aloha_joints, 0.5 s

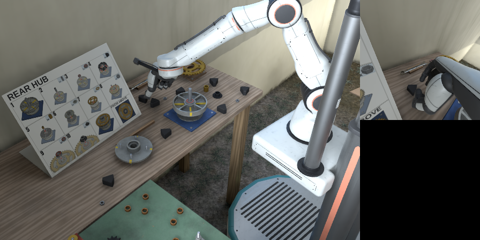R joints -46 23 104 -73 57 125, 609 365 51, 31 26 -91, 68 -73 2, 14, tips 24 41 154, 25 92 156, 9 61 105, -14 57 94, -30 55 85. Torso joints 394. Base. Camera -482 1052 957, 61 -47 -64, -62 -78 -1
[-0.810, 0.404, 1.810, -1.274, 0.997, 2.174, 0.10, 0.024, 0.041, 0.154, 0.025, 0.092, 0.156, 0.009, 0.061, 0.105, -0.014, 0.057, 0.094, -0.030, 0.055, 0.085, 0.394, 0.000, 0.000, 0.000]

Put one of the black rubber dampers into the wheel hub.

[-0.813, 0.466, 1.754, -1.301, 1.026, 2.223, 0.10, 0.025, 0.041, 0.154, 0.025, 0.092, 0.156, 0.009, 0.061, 0.105, -0.014, 0.057, 0.094, -0.030, 0.055, 0.085, 0.394, 0.000, 0.000, 0.000]
